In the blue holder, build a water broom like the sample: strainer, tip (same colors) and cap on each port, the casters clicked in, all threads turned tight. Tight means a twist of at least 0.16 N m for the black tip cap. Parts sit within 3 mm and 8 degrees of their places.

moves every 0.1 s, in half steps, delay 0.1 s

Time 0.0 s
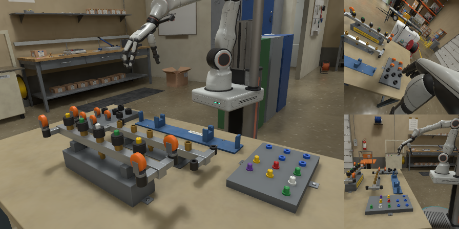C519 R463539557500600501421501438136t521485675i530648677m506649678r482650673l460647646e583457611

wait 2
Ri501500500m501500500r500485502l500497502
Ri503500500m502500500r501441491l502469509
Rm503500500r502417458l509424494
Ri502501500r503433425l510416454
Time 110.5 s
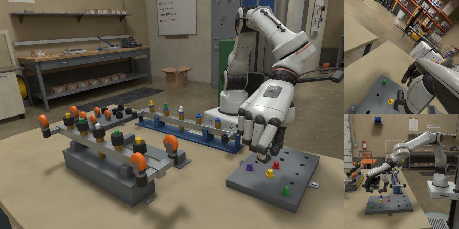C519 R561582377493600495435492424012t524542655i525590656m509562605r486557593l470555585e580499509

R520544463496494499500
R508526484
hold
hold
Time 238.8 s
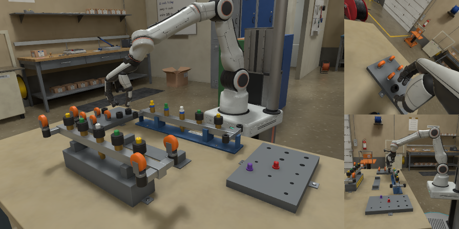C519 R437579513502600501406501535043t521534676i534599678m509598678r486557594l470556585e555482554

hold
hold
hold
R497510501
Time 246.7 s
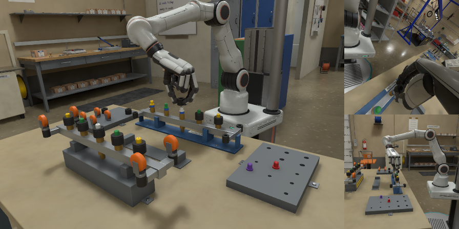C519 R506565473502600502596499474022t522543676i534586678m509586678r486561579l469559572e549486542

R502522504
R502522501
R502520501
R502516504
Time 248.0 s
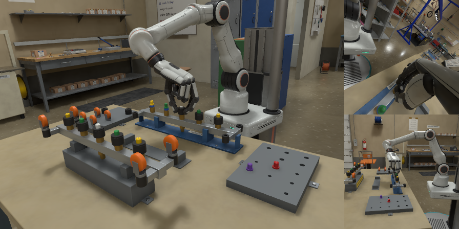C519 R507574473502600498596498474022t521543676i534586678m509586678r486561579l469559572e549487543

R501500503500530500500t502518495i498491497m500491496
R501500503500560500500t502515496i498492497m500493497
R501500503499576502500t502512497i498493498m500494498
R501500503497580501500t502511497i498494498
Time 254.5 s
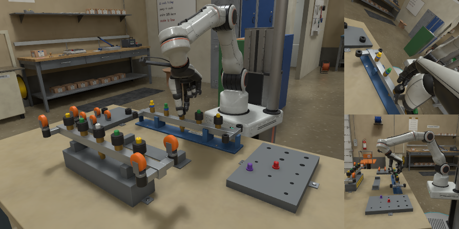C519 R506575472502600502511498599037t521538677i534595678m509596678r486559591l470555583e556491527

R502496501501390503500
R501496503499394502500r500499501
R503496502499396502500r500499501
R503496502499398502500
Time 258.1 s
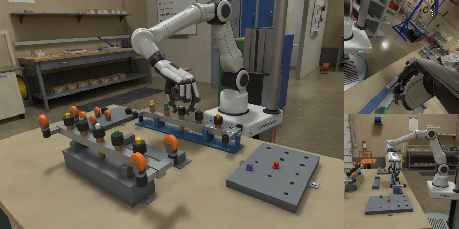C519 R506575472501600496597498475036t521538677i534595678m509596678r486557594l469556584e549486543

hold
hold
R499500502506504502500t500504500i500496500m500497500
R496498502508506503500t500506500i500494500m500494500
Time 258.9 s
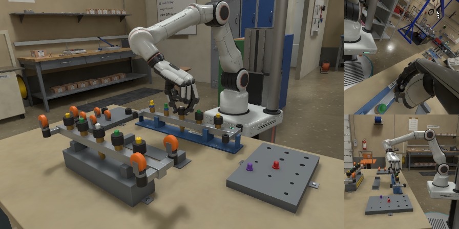C519 R506575473500600502596500473026t521543677i534590678m509591678r486557594l469556584e549487542

R499498504500536500500t500503500i499497500m500498500r500499500
R501498506499562502500t501509497i499494498m500495498r500500497l500501498
R501498506499576502500t502514496i499492498m500493497l501500496
R501498506498582503500t502510497i499494498m500495498r500500496l501501496
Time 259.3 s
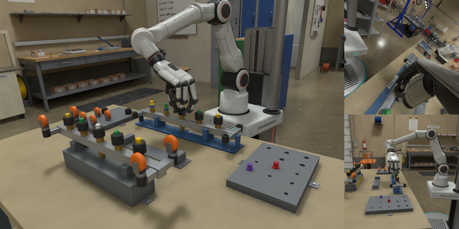C519 R506575473501600503582501443023t521545676i534589678m509590678r486557591l470556582e555483549

R502496504496584502500t502510498m499494498r500500496l501501496
R502496504496582502500r500500496
R502496504498576503500r500501496l500501497
R502496504498570503500m500495498r500501496l500501497
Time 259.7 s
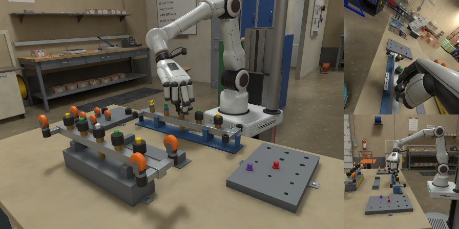C519 R506575473502600503540502408023t521545676i534589678m508590678r486557587l470557578e567479559

R502498504498566503500t502509498r500501496l500501497
R502498504498560503500t502508498i499495499m500496499r500501496l500501497
R503496502499554504500t501507498
R502496501499548504500t501506498r499502498l500501498
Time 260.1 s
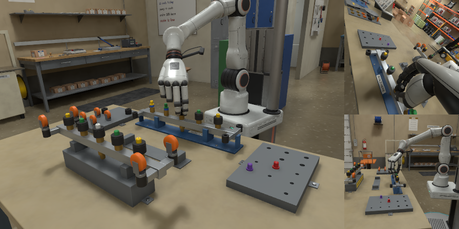C519 R507575473502600502491502400023t521546676i534590678m509590678r486558582l470559574e579477568

R502498501499542504500t501505498
R501498503499540502500t501505499i499496499m500497499r499502499
R502498504499536502500t501506499
R502498504501532503500t501509498i499495498m500495498
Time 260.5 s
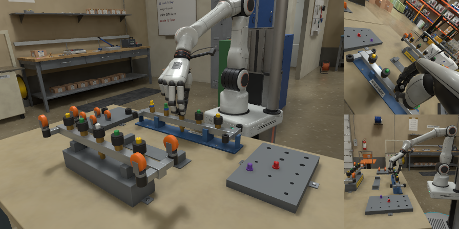C519 R507575473501600501455501411024t521545676i534589678m509590678r486560580l469560572e586478575

R502498501502530501500t501508498r500501499
R502498501502530501500t501507498m500495498
R501498503501530503500
R502498501501530503500t502509498i499494499m500495498
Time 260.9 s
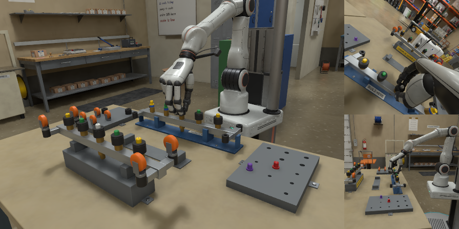C519 R507575473501600501438501422023t521545676i534590678m509590678r486561579l469560572e587478577

R502498501502530501500m500494498
R502498501502532501500t501510497i499493498
R502498501500536500500t501509497i499494498
R502498501500542500500t501507498i499495499m500495498
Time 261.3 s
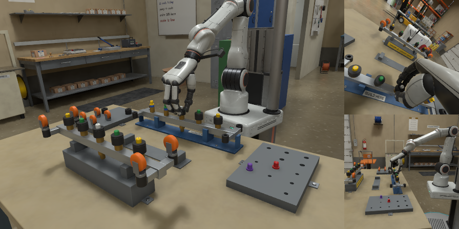C519 R507575473500600501419500441023t521546676i534589678m509590678r486561579l469560572e586478578

R502498501502550501500i499495499
R502498501502560501500t502508498
R502498501503572499500i499494498
R501498498503582499500t501508498
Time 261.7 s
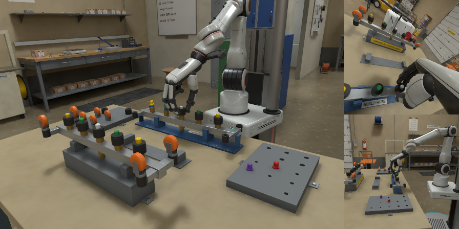C519 R507575473499600499404499473023t521545676i534590678m509590678r486561579l469560572e583478575

R501498498503590499500
R501498498503596499500
R499498497504598498500
R499498497504602498500
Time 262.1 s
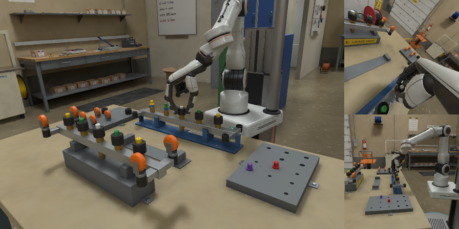C519 R507574472498600499412499547023t521545676i534589678m509590678r486561579l469560572e573479551

R498498499504606498500
R500498500502606497500
R499498502499604497500
R499498502499606497500
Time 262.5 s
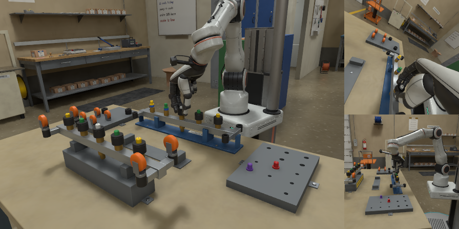C519 R506575472498600500462499593023t521545676i534589678m509590678r486561579l469560572e565485535

R499498502501606496500
R499498502499606497500
R498498503499602497500
R498498503498598496500
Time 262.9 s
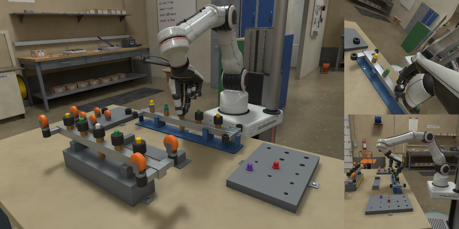C519 R506575472497600502550500587023t521545676i534589678m509590678r486561579l469560572e550494525

R498498503497588498500
R499496504497576498500
R501496503497546498500
Rt503510498
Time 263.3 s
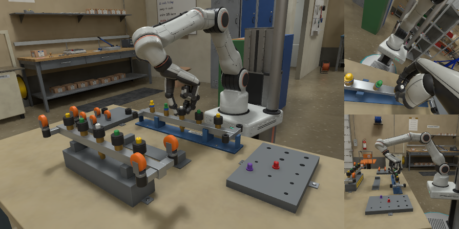C519 R506575472499600503591500543023t520545676i534589678m509590678r486561579l469560572e545494529

hold
hold
hold
Rt501508498i499496499
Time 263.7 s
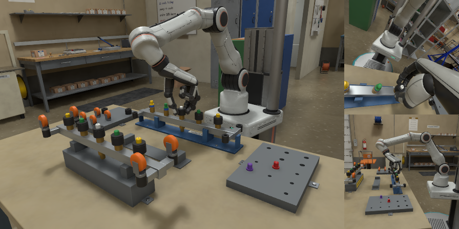C519 R506575472500600502591500540023t522545676i534589678m509589677r486561579l469560572e545493530

Rt501507498
R502496501m500496498
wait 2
R501496503500530500500
R501496503500552500500t501509498i499495499
R498496503498538499500
R501496503497514501500
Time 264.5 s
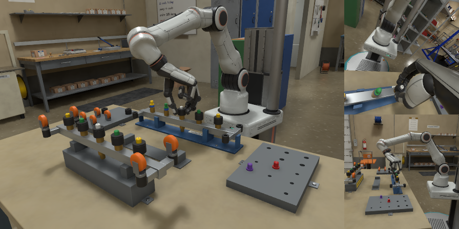C519 R506575472500600503598500522023t521545676i534589678m509590677r486561579l469560572e545492532

R501496503m499495498
hold
Rt502507498m500496499
Ri499496499
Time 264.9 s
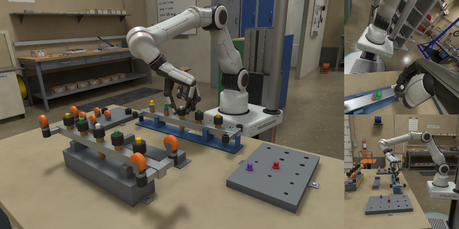C519 R506575472500600502599500516023t521545676i534589678m509590678r486561579l469560572e545491534

Rt501503499i500498499m500498499
R501496503500496500500t499500500i500499500m499500500
R501496503500494500500t500499500i500501500m500501500
R501496503500494500500t500499500i500502500m500502500
R502498501500480500500t500498500i500502500m500502500
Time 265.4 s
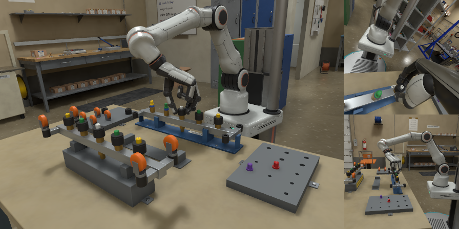C519 R506575472500600501598500518026t521544677i534590678m508591678r486561579l469560572e545492533

R502500501500454500500t500497500i500503500m500503500
R502500501500434500500t500495500i500504500m500504500r500498505l501498505
R503498499502426501500m500502500l500498504
R503500499502416501500r500496506l501497508
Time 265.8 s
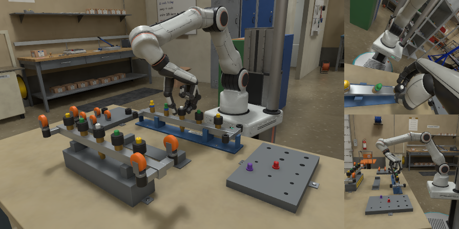C519 R506575472500600500584500554034t521539677i534595678m509595678r486559582l469558575e547494528

R503500499503406499500i499500500r500498507l500499505
R504500501504400501500r500499506l500500504
R504498501503396502500r500501505l501500502
R503498502502392501500r500500503l501500502
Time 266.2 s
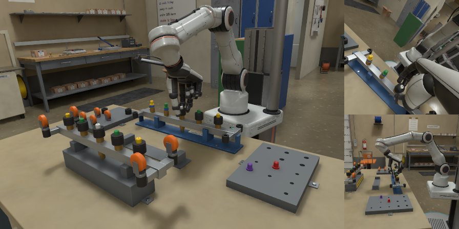C519 R506575472500600500529500596036t521538676i533595678m508595678r486557590l469557581e555491527

R502498504502392501500r500500503l501500502
R504498505501394503500l500500502
R504496505501394503500l500499502
R504496505499394502500
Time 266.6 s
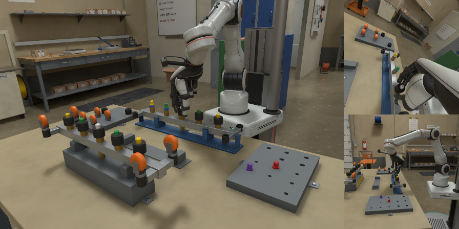C519 R506575472500600501459499591036t521538676i533595678m508595678r486557594l470556583e565485535

R502496504499394502500
R502496504499398502500
R504496505497404501500
R501498506497408501500
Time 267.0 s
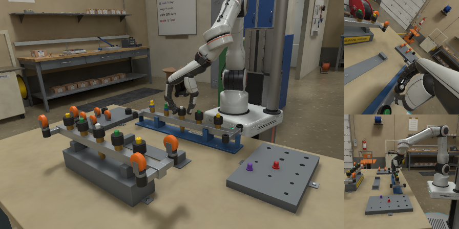C519 R507574472500600502403500526036t521538676i533595678m508595678r486557594l469555585e577478562

R501498506496412502500
R501498506496422502500
R499496504496434499500
R499496504496444499500
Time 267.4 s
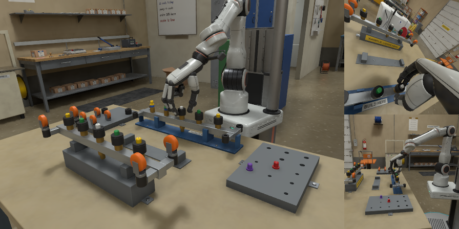C519 R507575472500600503405501470036t521538676i533595678m508595678r486557594l469555585e582478574

R498496503497454501500
R498498503497462501500
R498498503497466501500
R498498503496468499500
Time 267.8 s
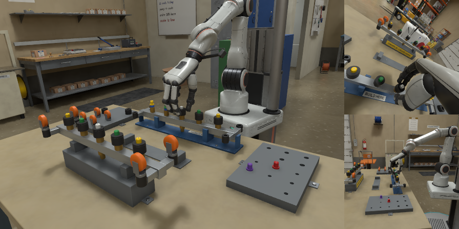C519 R507575473500600502424501435036t521538676i533595678m508595678r486557594l469555585e587478578

R498498503497470498500
R498500503498472499500
R499498502498472499500
R499498502498470499500
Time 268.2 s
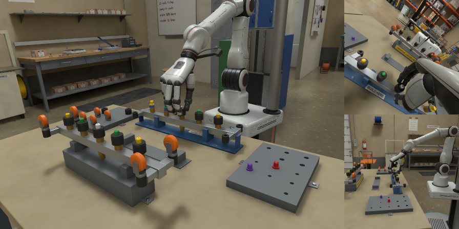C519 R507575473500600502442501419036t521538676i533595678m508595678r486557594l469555585e587478576

R499498502498468499500
R499500502498466499500
R499500502498464499500
R499500502498460499500
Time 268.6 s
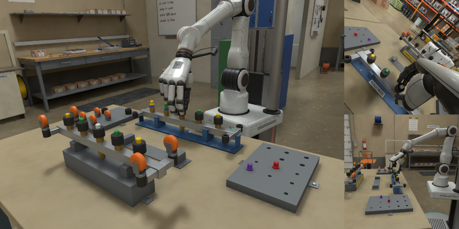C519 R507575473500600501461501408036t521538676i533595678m508595678r486557594l469555585e586478574

R497500501498454499500
R497500501501450498500
R496500502501444498500
R499500502499438497500
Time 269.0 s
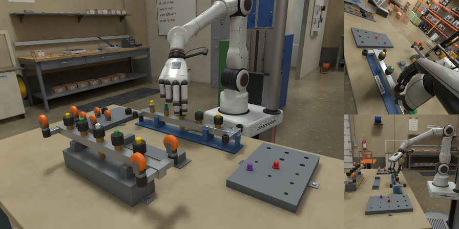C519 R507575473499600501500501400036t521538676i533595678m508595678r486557594l469555585e577477566

R499500502499432497500
R497500501501426498500
R497502501502422497500
R499502502502418497500
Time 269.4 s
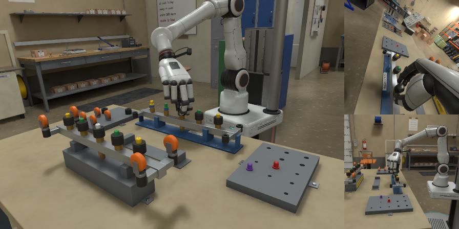C519 R506575473499600500544501410036t521538676i533595678m508595678r486557594l469555585e567479559

R499502502504416498500
R500500500504418498500
R498500499505422496500
R500502500505444496500
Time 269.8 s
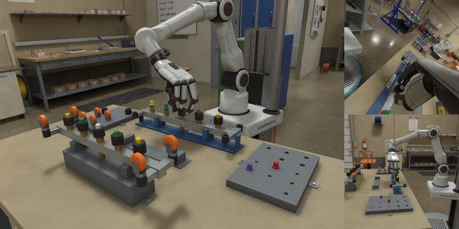C519 R506575473499600499588501453036t521538676i533595678m508595678r486557594l469555585e553484547

R500502500506474499500
hold
R501498503503500499500
hold
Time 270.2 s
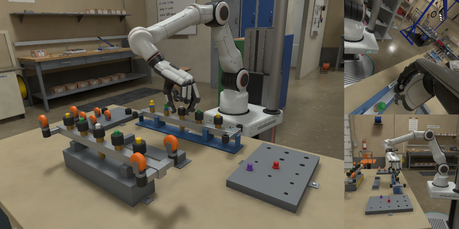C519 R506575472499600501598501478036t521538676i533595678m508595678r486557594l469555585e548487541

hold
hold
R502500504
R501500506
hold
